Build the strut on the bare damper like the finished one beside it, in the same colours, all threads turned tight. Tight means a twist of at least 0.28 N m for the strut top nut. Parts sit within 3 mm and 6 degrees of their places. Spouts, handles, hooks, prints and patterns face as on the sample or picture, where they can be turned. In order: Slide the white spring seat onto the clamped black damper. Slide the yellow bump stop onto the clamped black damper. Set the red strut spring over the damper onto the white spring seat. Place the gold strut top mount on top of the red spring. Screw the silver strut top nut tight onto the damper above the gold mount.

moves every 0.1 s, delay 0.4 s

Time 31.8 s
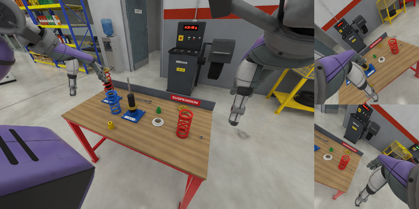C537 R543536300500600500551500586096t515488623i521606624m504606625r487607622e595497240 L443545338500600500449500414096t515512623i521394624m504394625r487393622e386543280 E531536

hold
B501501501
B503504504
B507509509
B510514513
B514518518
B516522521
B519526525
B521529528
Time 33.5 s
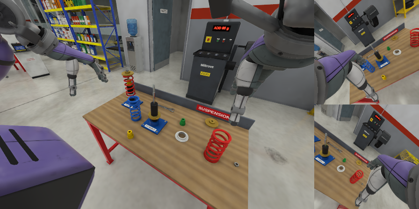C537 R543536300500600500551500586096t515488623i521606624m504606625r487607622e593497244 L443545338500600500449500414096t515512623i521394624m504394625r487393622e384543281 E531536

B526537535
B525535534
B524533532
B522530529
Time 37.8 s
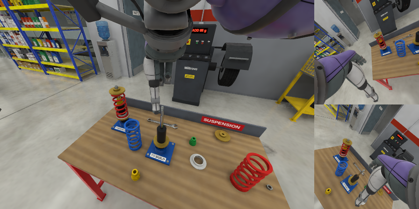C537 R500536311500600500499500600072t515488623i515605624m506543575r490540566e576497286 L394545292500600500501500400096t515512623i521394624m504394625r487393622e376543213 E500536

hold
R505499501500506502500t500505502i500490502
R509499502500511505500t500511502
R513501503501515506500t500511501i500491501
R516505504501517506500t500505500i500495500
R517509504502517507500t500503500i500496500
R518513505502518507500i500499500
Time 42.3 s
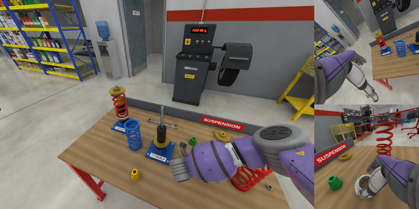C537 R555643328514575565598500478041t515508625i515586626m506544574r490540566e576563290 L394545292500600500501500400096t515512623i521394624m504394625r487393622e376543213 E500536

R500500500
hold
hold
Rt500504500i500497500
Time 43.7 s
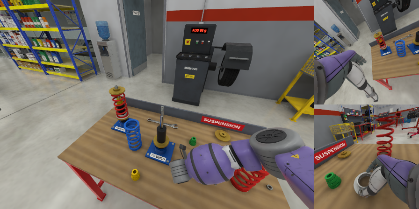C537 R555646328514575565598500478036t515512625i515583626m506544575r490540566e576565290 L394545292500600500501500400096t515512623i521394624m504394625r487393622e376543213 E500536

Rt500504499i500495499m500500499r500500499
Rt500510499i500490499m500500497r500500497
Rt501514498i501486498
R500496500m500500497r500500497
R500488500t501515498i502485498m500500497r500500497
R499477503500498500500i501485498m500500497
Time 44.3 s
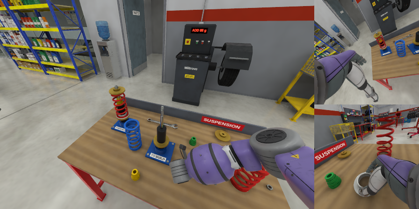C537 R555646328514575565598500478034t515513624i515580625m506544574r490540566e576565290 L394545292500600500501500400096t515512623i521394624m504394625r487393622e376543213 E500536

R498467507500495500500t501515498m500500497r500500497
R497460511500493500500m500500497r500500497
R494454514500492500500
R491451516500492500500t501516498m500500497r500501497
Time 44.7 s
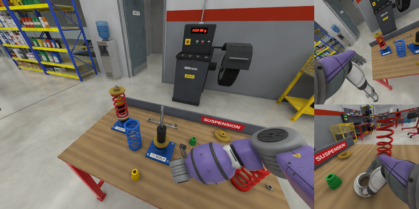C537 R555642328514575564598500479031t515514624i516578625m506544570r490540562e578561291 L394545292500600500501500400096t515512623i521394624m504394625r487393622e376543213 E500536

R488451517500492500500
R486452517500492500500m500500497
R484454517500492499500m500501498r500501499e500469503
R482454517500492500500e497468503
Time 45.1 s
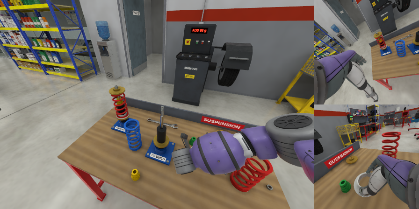C537 R552625333507575566599500489031t515514624i515578625m506544567r490541559e583549292 L394545292500600500501500400096t515512623i521394624m504394625r487393622e376543213 E500536

R480454517500492500500
R479455516500491500500
R477455516501491500500
R474456515501491500500
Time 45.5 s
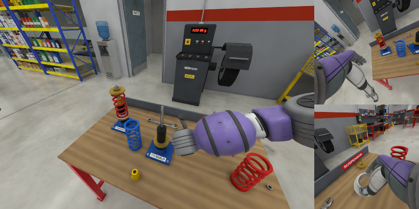C537 R546604341499575566600500501031t515515624i515578625m506544564r490542557e583535294 L394545292500600500501500400096t515512623i521394624m504394625r487393622e376543213 E500536

R472457514500491500500
R470460511500490500500
R467461508500489500500
R465467502500489500500
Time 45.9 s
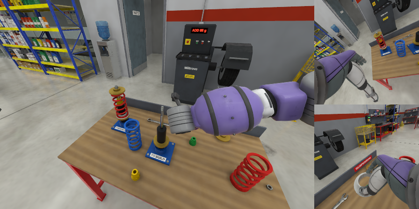C537 R536585347491575565599500514032t515515624i515578625m506545563r490542556e580524294 L394545292500600500501500400096t515512623i521394624m504394625r487393622e376543213 E500536

R464472496500488500500
R465481491501488500500t500515498m500501499r500501499
R471493486500490500500e489491501
R480504486500493500500
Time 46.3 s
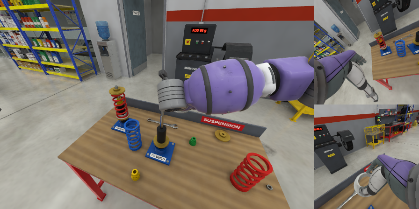C537 R522568351481575563596500529032t515515624i515578625m506545563r490542556e575516295 L394545292500600500501500400096t515512623i521394624m504394625r487393622e376543213 E500536

R488513490500495501500
R495521495
R499527498
R500531500
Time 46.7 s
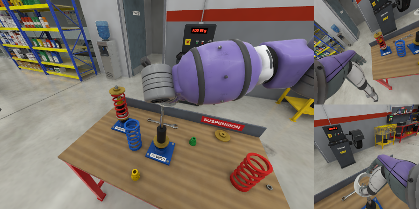C537 R508561346472575559590500543032t515515624i515578625m506546563r490543555e569512295 L394545292500600500501500400096t515512623i521394624m504394625r487393622e376543213 E500536

R500532500
R500532500
R500532500
R501531500
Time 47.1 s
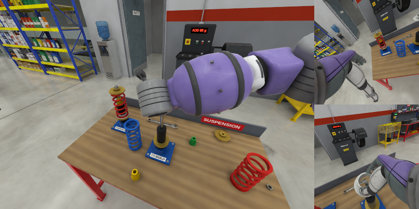C537 R506571344469575559589500546032t515515624i515578625m506546562r490543555e568518297 L394545292500600500501500400096t515512623i521394624m504394625r487393622e376543213 E500536

R500531500
R500527500
R500520499
R500513499
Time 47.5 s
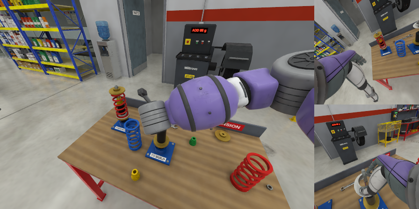C537 R506585345469575559589500546032t515515624i515578625m506546562r490543555e566526299 L394545292500600500501500400096t515512623i521394624m504394625r487393622e376543213 E500536

R500506500
hold
hold
hold
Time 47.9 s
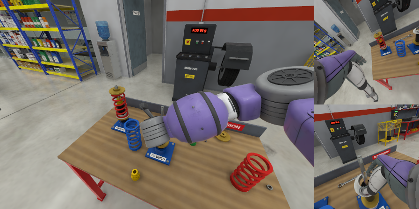C537 R506595344469575559589500546032t515515624i515578625m506546562r490543555e565532300 L394545292500600500501500400096t515512623i521394624m504394625r487393622e376543213 E500536

hold
R501503501
R501507501
R501509501
R500508500
R500508500
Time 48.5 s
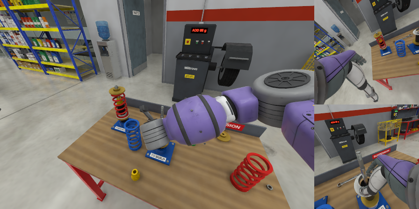C537 R506596344469575559589500546032t515515624i515578625m506546562r490543555e565532300 L394545292500600500501500400096t515512623i521394624m504394625r487393622e376543213 E500536

R500510500
R500515500
R500520500
R500525500
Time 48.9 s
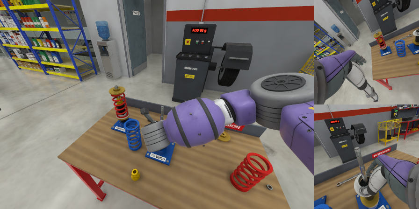C537 R506600345469575559589500546032t515515624i515578625m506546562r490543555e564534300 L394545292500600500501500400096t515512623i521394624m504394625r487393622e376543213 E500536

R500526500e493513500
R500525500
R500522500
R501518500
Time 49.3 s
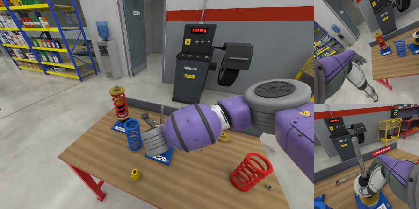C537 R506607345469575559589500546032t515515624i515578625m506546562r490543555e563540300 L394545292500600500501500400096t515512623i521394624m504394625r487393622e376543213 E500536

R500512500
R500509500
R500508500
hold
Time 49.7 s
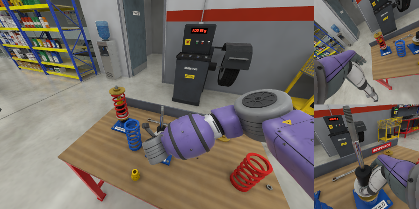C537 R506618345469575559589500546032t514515624i515578625m506546562r490543555e560545300 L394545292500600500501500400096t515512623i521394624m504394625r487393622e376543213 E500536

hold
hold
hold
hold
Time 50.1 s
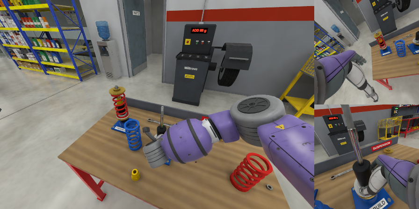C537 R506621345469575559589500546032t514515624i515578625m506546562r490543555e560547300 L394545292500600500501500400096t515512623i521394624m504394625r487393622e376543213 E500536

Rt501508499i501493499
Rt501500500i500499500
Rt500499500i500501500
Rt500498500i500501500
Rt500498500i500502500
Rt500498500i500503500
Rt500492500i500508500m500499504r500498504
Rt500490500i500510500m500499506r500497506
Rt500492500r500498508
Rm500500506
Rm500500505r500500504
Rm500499505r500500503
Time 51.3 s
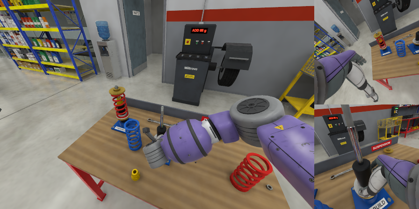C537 R506621345469575559589500546042t515508624i515585625m506545564r490542557e560547300 L394545292500600500501500400096t515512623i521394624m504394625r487393622e376543213 E500536

Rm500500503
Rm500500503
Rm500500503
hold
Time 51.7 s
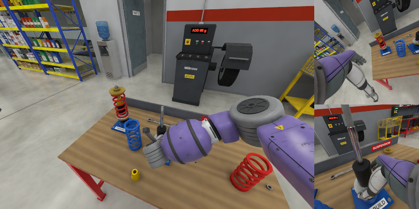C537 R506621345469575559589500546051t515502624i515591625m506544571r490541564e560547300 L394545292500600500501500400096t515512623i521394624m504394625r487393622e376543213 E500536

Rm500500503
R501498498t500506500i500494500m500500501
R504495493t500511500
R507491486t500505500i500494500
R510487481t500504500i500494500
R511485478i500497500
R511485478t501506500i501493500m500500498r500500499
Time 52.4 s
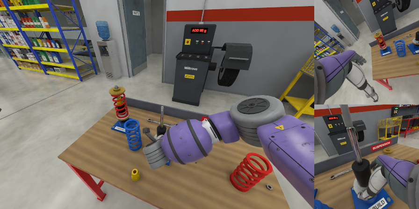C537 R507620344469575559589500546046t515504624i515588625m506544575r490541566e561547299 L394545292500600500501500400096t515512623i521394624m504394625r487393622e376543213 E500536

R507486480500499499500t500503500i500499500m500500499r500499500
R502487484499498499500t500504500i500494500r500500499
R492492486497496498500t500499500i500502500m500500501r500500501
R482495487495494497500
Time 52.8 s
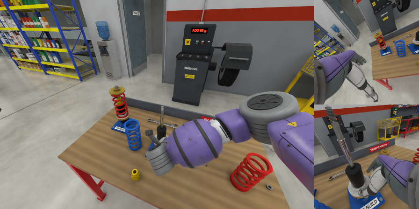C537 R511615336469575559589501546037t515510624i515582625m506543575r490541566e566543299 L394545292500600500501500400096t515512623i521394624m504394625r487393622e376543213 E500536

R471499485494492496500
R463505483493491496500
R460512481493491496500
R459516480494491495500
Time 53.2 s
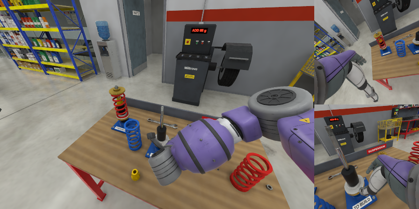C537 R510611329468577555587500550033t515513624i515579625m506543574r490540566e566540299 L394545292500600500501500400096t515512623i521394624m504394625r487393622e376543213 E500536

R460520480494491495500
R462524482494491495500
R468525485495492496500
R474524487495493496500e482526493
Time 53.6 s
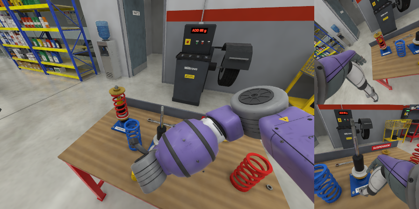C537 R495614321467584543580500560035t515512624i515581625m506544574r490540566e552544301 L394545292500600500501500400096t515512623i521394624m504394625r487393622e376543213 E500536

R482519491496494497500e493528493
R489514494498496498500e497521494
R493509497499498499500e499513496
Re502509497
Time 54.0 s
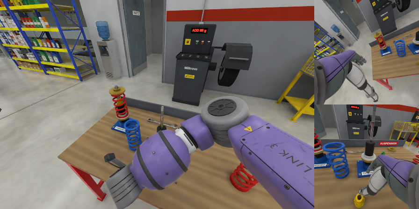C537 R480624313469589532571499570035t515512624i515581625m506544574r490540566e539552298 L394545292500600500501500400096t515512623i521394624m504394625r487393622e376543213 E500536

hold
Re505507498
hold
hold
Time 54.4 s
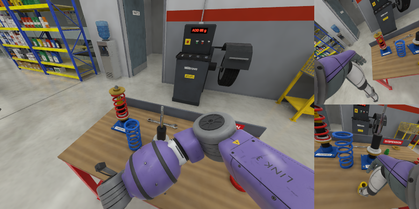C537 R475629310470591528568500573035t515512624i515581625m506544574r490540566e538559296 L394545292500600500501500400096t515512623i521394624m504394625r487393622e376543213 E500536

hold
R500507500t500501500i500499500e504511496
R500514500t500506500i500495500m500500499r500500499e505520493
R501518500t500502500i500498500m501500500e503518493
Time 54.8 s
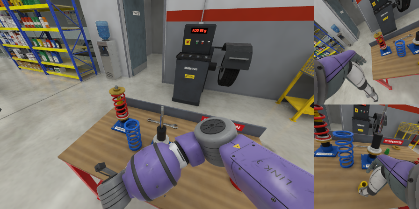C537 R475630310470591528568500573035t515512624i515581625m506544574r490540566e539561296 L394545292500600500501500400096t515512623i521394624m504394625r487393622e376543213 E500536

R500517500t500503500i500497500m500500499
R500515500t500508499i500492499m500500498r500500498
R500512499t500502500i500498500m499500500r500500501
R500507500t500507499i500493499m500500499r500500499e502506497
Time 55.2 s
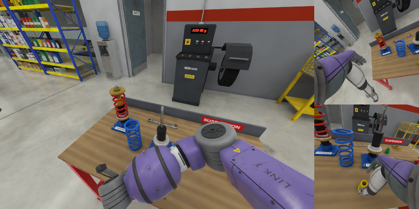C537 R475633310470591528568500573031t515515624i515578625m506544574r490540566e540567294 L394545292500600500501500400096t515512623i521394624m504394625r487393622e376543213 E500536

Rt500496501i500504501m500500502r500500501e503507497
Rt500497500
R500500500
Rt500498500
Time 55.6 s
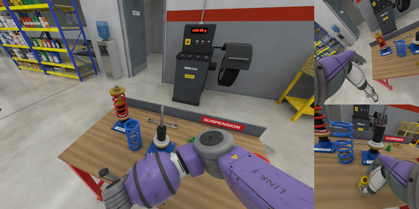C537 R475639310470591528568500573024t515520624i515574625m506543573r490540565e540570292 L394545292500600500501500400096t515512623i521394624m504394625r487393622e376543213 E500536

hold
hold
Rt500506500i500494500
Rt500506500
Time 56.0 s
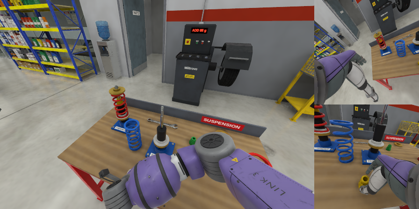C537 R475639310470591528568500573029t515516624i515577626m506543575r490540566e540571292 L394545292500600500501500400096t515512623i521394624m504394625r487393622e376543213 E500536

Ri500494500
Rt500505500i500494500
Rt500504500i500494500
Rt500504500i500494500
Rt500505500i500494500
Rt500505500i500494500
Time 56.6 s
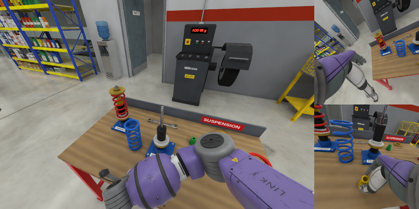C537 R475639310470591528568500573020t515522625i515571626m506543575r490540566e540571292 L394545292500600500501500400096t515512623i521394624m504394625r487393622e376543213 E500536

Rt500501500i500497500
Rt501511497i502488496m500500498r500500499
Rt502522493i504477491m500500497r500500497
Rt503531488i505471486m500500497
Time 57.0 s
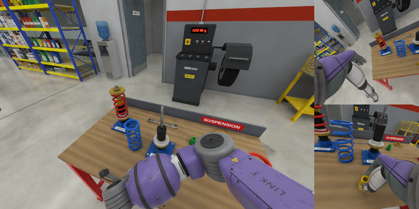C537 R475639310470591528568500573013t515526625i516565626m506543575r490540566e540571292 L394545292500600500501500400096t515512623i521394624m504394625r487393622e376543213 E500536

R500496500500499500500i504472487m500500497r500500497
R500488500t503531488i504471487m500500497r500500497
R499477503500499500500m500500497e499478510
R498468507500498500500t504530488m500500497r500500497e500470513
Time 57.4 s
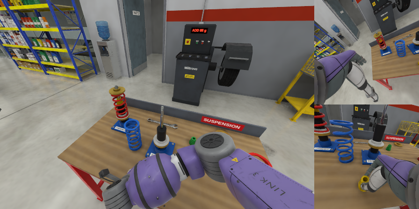C537 R475639310470591528568500573010t515527624i517562626m506544572r490540564e540571292 L394545292500600500501500400096t515512623i521394624m504394625r487393622e376543213 E500536

R498460511500497500500
R499454515500496500500m500500497r500501497
R501451518500496500500
R502452520500495500500m500500497r500501498
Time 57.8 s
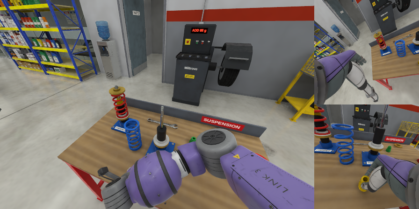C537 R475633311470591528567500574010t515528624i515562625m506544569r490540561e540563295 L394545292500600500501500400096t515512623i521394624m504394625r487393622e376543213 E500536

R503453521500495500500
R505452523500496500500m500501497r500501499
R506454522500496500500
R508454523500496500500
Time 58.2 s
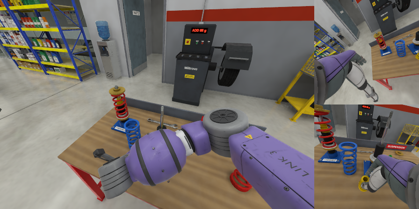C537 R475613318468591526562500578010t515528624i515562625m506544566r490541557e545550300 L394545292500600500501500400096t515512623i521394624m504394625r487393622e376543213 E500536

R510454524500496500500
R512456524500496500500
R515455525500496500500
R517456524500495500500
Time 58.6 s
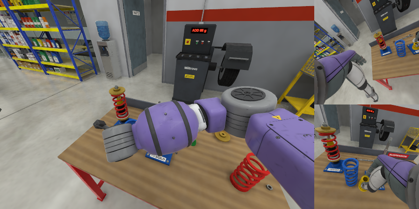C537 R477593327466591523557500582010t515528624i515562625m506545563r490542556e553536301 L394545292500600500501500400096t515512623i521394624m504394625r487393622e376543213 E500536

R521459522500495500500
R525460522500495500500e529488492
R530465518500494500500e530493491
R535473512500494500500
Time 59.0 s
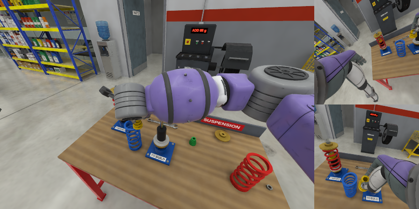C537 R482574337465591521552500585010t515528624i515562625m506545563r490542556e562526300 L394545292500600500501500400096t515512623i521394624m504394625r487393622e376543213 E500536

R534484505501494500500
R531493500501495500500
R523503497500497500500
R513509497499498500500
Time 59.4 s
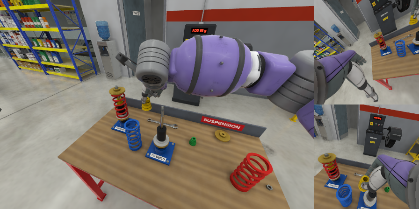C537 R494558346464591518544500590010t515528624i515562625m506545563r490542556e575521296 L394545292500600500501500400096t515512623i521394624m504394625r487393622e376543213 E500536

R506509498
R502505499
hold
hold
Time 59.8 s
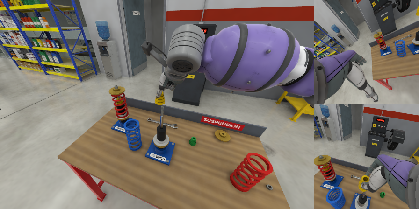C537 R505556346462591516539500592010t515528624i515562625m506545563r490542556e586523291 L394545292500600500501500400096t515512623i521394624m504394625r487393622e376543213 E500536

hold
hold
R500503501501500500500
R500506501
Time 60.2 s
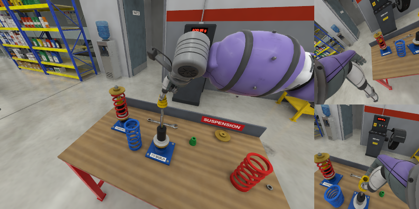C537 R506558345462591515538500592010t515528624i515562625m506545563r490542556e586523291 L394545292500600500501500400096t515512623i521394624m504394625r487393622e376543213 E500536

R501509500
R501509500
R501509499
R500510499
R500512499
R500513499t502529489r500501499
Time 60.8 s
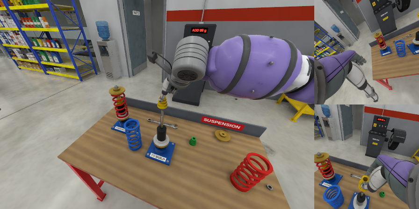C537 R506560345462591516538499592010t515528624i515562625m506545563r490542556e587525291 L394545292500600500501500400096t515512623i521394624m504394625r487393622e376543213 E500536

R500513500
R500513500
R500513500
R500512499
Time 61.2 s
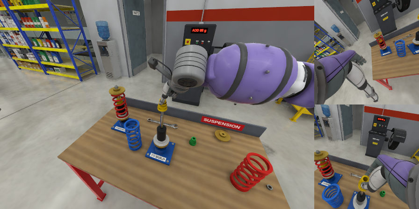C537 R507564345462591516538499592010t516528624i515563625m506545563r490542556e587527291 L394545292500600500501500400096t515512623i521394624m504394625r487393622e376543213 E500536

R500508499
hold
R500502500
hold
